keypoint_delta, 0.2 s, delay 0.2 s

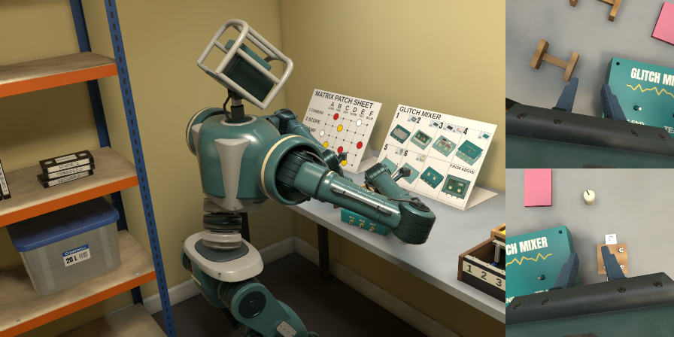R 400 776 1437, 44 85 29, 68 -10 -73, 39. L 243 774 1603, 31 86 41, 68 10 -72, 39. Base. Camera 828, -3 37 93, 100 9 0

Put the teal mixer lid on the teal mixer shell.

R502501497495501505501501499 L497501502505500495499500503 B500500500
